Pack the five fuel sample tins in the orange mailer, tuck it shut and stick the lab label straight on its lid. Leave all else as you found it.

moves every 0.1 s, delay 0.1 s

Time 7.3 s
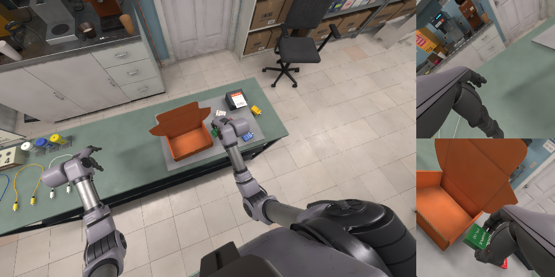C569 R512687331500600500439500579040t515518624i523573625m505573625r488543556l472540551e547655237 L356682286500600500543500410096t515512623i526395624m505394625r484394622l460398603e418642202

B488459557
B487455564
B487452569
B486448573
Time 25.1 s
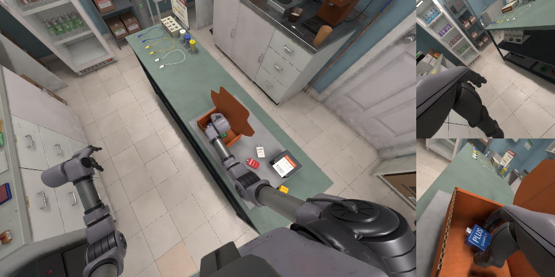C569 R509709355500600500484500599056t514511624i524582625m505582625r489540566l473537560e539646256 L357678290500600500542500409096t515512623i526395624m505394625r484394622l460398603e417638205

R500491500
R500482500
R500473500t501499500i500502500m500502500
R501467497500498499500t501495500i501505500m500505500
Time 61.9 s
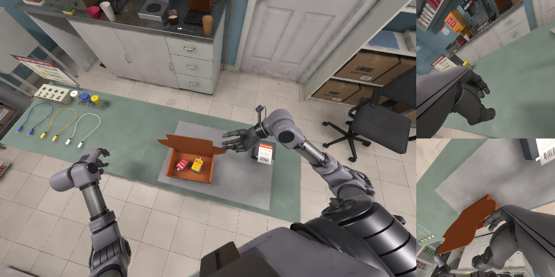C569 R518638299401507487509599486068t515505624i524588625m505588625r489540566l473538559e621626251 L369678289494600506519507402032t515477624i523429625m505430625r489460566l473462560e421641198

R495509486491507504500 L545506496507530508500
R497511488492507504500 L544505496507530507500
R498512491492507504500 L544504497507530507500
R500512492493507503500 L544505497507529508500
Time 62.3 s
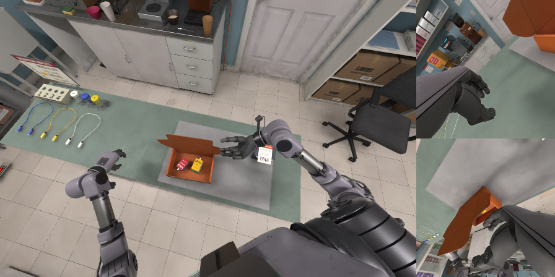C569 R516642294400499497500596473068t515505624i524588625m505588625r489540566l473538559e621628243 L388680288487597521473516405032t515477624i523429625m505430625r489460566l473462560e427645188

R502512494494508503500 L544505496507529508500
R502511495494508504500 L544505496506530508500
R502510497494509504500 L544505496506531508500
R502508499494509504500 L543504497506530507500
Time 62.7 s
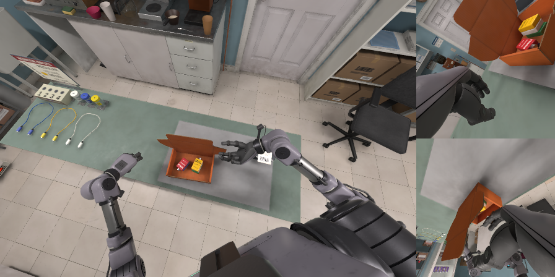C569 R516647292401494509491593464068t515505624i524588625m505588625r489540566l473538559e622628235 L407682286487592536433518428032t515477624i523429625m505430625r489460566l473462560e433647184

R500506501494509504500 L543505496506530507500
R497505503494509504500 L544505496507530508500
R493504505494508503500 L543506497507530508500
R489503506493507502500 L541507498506530508500
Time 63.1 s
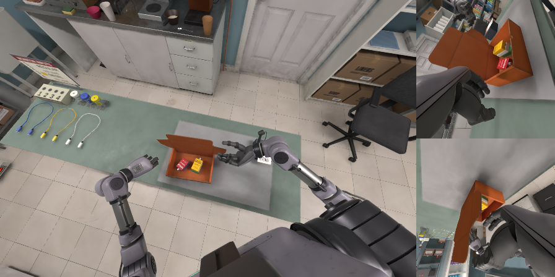C569 R516650293403490524480588458068t515505624i524588625m505588625r489540566l473538559e621629229 L426684285495587550407514466032t515477624i523429625m505430625r489460566l473462560e441650185

R486502506492506502500 L537507498505528508500
R486502506493504501500 L532507498505525507500
R488502505495503500500 L525507499504520505500
R492501503497502500500 L516505500502514503500
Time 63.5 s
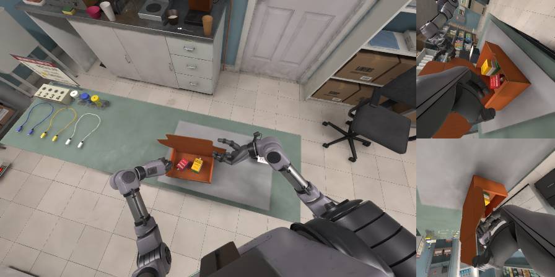C569 R510651296406490532474583451068t515505624i524588625m505588625r489540566l473538559e609639224 L442687284506582557400503506032t515477624i523429625m505430625r489460566l473462560e453651192

R495501501498501500500 L508503500501507502500
L503501500
R500500501
hold
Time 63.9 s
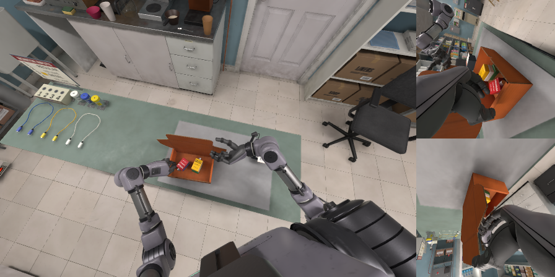C569 R508651297406491534474582449068t515505624i524588625m505588625r489540566l473538559e603642223 L445688284509581558401501515032t515477624i523429625m505430625r489460566l473462560e457651195

L500500500500501500500
hold
hold
R500501499 L500502500
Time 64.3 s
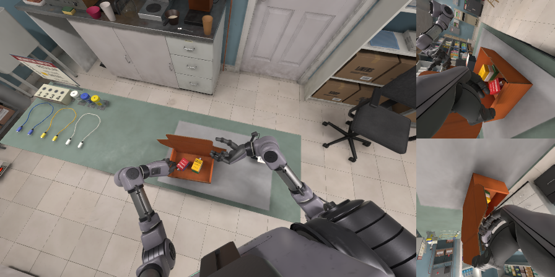C569 R508651297406491534474582449068t515505624i524588625m505588625r489540566l473538559e603642223 L445688284510581558401501516032t515477624i523429625m505430625r489460566l473462560e457651195

R499502499 L500506500t500498500m500501500
R497502500 L500511499t500495500i500504500m500505500
R495502501 L500515499t500495500
R492502502 L500517500499499500500t500495500i500504500m500505500
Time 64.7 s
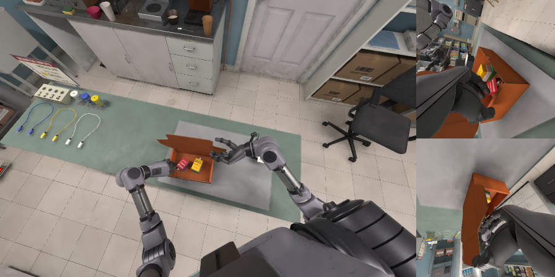C569 R508652297406491534474582449068t515505624i524588625m505588625r489540566l473538559e601642223 L445691284510581558401501516026t515473624i522432625m505433625r489460566l473462560e457651195

R489502503 L500517500t500496500i500504500m500505500
R489502504 L500511500t500496500i500504500m500505500
R489502504 L500507499t500496500i500504500m500505500
R490502503502500499500 Lt500496500i500504500m500505500
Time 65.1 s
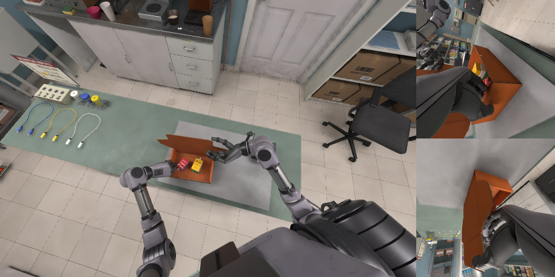C569 R503653298406491534474582449068t515505624i524588625m505588625r489540566l473538559e593646222 L445697284510581557401501515015t515468624i522437625m505439625r489460566l473462560e457651195

R492501502505500499500 Lt500496500i500504500m500505500
R496501502508500499500 Lt500496500i500504500m500505500
R498501501510500498500 Lt499500500i500504500m500500499
R499501500512500498500 Li500504500m500500499
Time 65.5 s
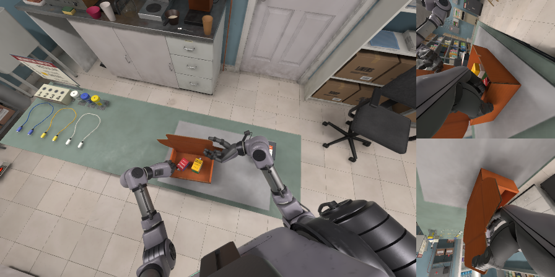C569 R501653299406489533475587456068t515505624i524588625m505588625r489540566l473538559e584649220 L445698284509581557401501515008t515466625i521441625m505443626r489460566l473462560e457651195

R499501499514500498500 L500501500t500500499i500504500
R500502497516500497500 L500502500t501495499i500501500m500502500
R500503495519501497500 L500503500t501488497i500503499m500504499r500500498l500500498
R499505493521501497500 L500503500t502482494i500505497m500507497r500500497
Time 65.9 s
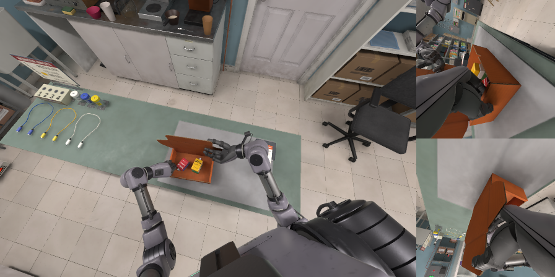C569 R500654298405486529479595477068t515505624i524589625m505588625r489540566l473538559e578649213 L445698284510581557401501515007t515466625i521444625m505443625r489460566l473462560e457651195

R499507493522500497500 L500503500t502482494i499508497m500508496r500500497l500500497
R499510493524500496500t498502500 Lr500500497
R500513493524501496500t497504500 Lt503483494m500508496r500500497l500500498
R500516494521501497500t496506500i500505500 Lr500500497l500500498
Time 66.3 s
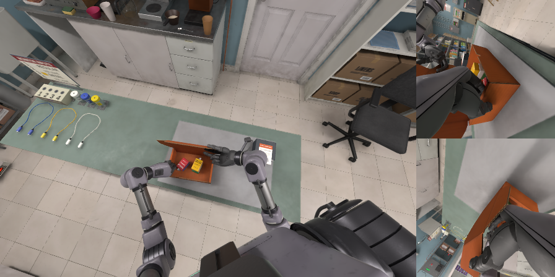C569 R499656295405482524484598509070t518501624i524583625m505588625r489540566l473538559e569647201 L445699284510581557401501515005t514463624i521444625m505444625r489460562l473462556e457651195

R500520494517500498500t495507501i501508500 Lr500500497l500500498
R500521494512500499500t495508501i501509500
R500520494507500499500t497509501i501506499 Lr500499497l500499498
R500520495501500500500t500508501i500499500m500499500
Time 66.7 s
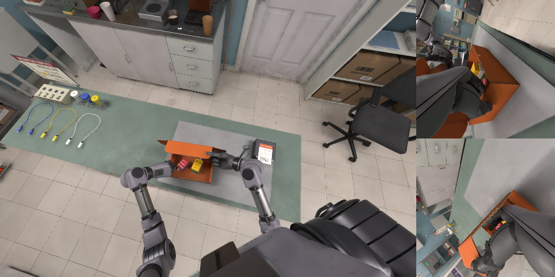C569 R499663292404480520487594531074t514500624i524589626m505588625r489540566l473538559e566644193 L445699284510581557401501515005t514463624i521444625m505444625r489460559l473462554e457651195

R500519498497500501500t502512501i500494500m500496500r500500498l500500499
R501518500494500501500t502518500i499490500m500493499r500500497l500500497 Lr500499499l500499498
R501517502491500501500t502518500r500500497
R501514503491500502500t501501500i500504500m500505501r500500502l500500502
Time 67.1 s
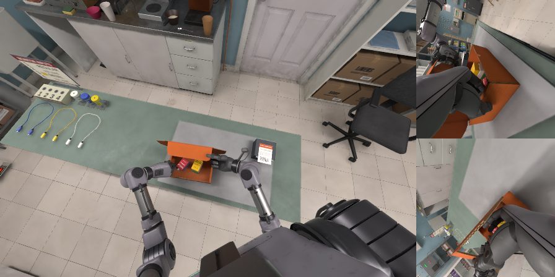C569 R499670291404481521486596526062t515506624i524583625m505582624r489540563l473538557e568644193 L445699284510581557401501515005t514463624i521444625m505444625r488458556l472461552e457651195

R501511502492500501500m500507501l500500503
R501507501495500500500
hold
R501502500t500507501
